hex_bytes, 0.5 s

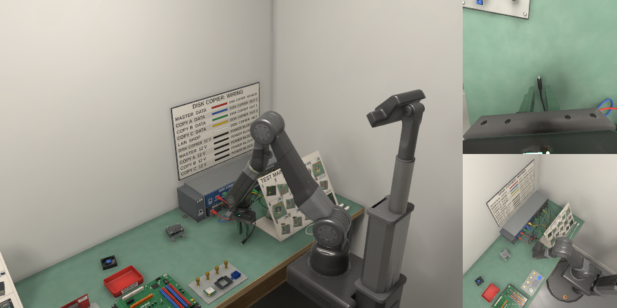R 8 1131 1488, 0 100 -1, -81 0 58, 21. Base. Camera 1189, -2 44 90, 100 4 0

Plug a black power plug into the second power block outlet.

7A2800A2E7F67D97E4CF7800800800
